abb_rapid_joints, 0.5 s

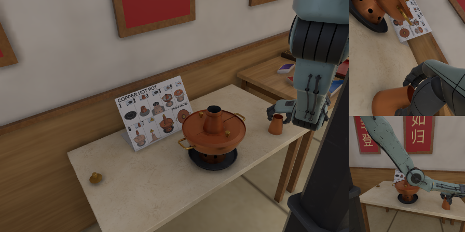R joints 55 28 50 53 -73 -120, 556 -378 85, 37 -14 -92, 69 70 17, 55, tips 19 18 149, 31 93 150, 8 93 150, -13 48 79. Torso joints 740. Base. Camera -330 457 911, 79 -22 -57, -31 -95 -6
MoveAbsJ [54.5,27.7,49.8,52.6,-72.8,-120.1], vmax, fine, tool0;
g_MoveTo 55.5;
Set_thumb [19.5,18.0,149.2];
Set_index [30.9,92.6,149.8];
Set_middle [7.9,92.5,150.0];
Set_ring [-13.3,48.2,79.5];
Set_torso [739.7];
Set_base [0.0,0.0,0.0];

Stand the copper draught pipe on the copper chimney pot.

g_MoveTo 33.6;
Set_thumb [21.8,52.7,140.6];
Set_index [29.6,75.1,146.9];
Set_middle [7.8,75.2,145.4];
Set_ring [-13.3,48.2,75.5];
Set_base [-0.1,0.0,0.0];
